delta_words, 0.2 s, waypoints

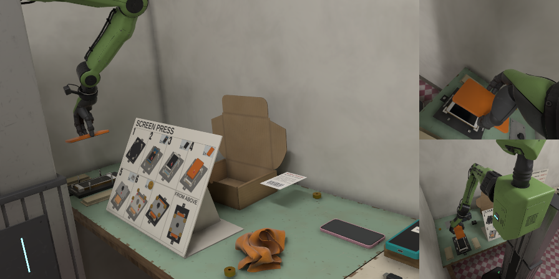R -465 329 1472, 11 99 -9, -62 13 78, 65, tips 15 7 124, 24 87 126, 6 86 126, -10 42 58. Base. Camera 528, -3 26 97, 99 10 0

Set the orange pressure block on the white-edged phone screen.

R down 50 tipaway 0 close 14t499507500i500497500m500497500r500500500 B500500500
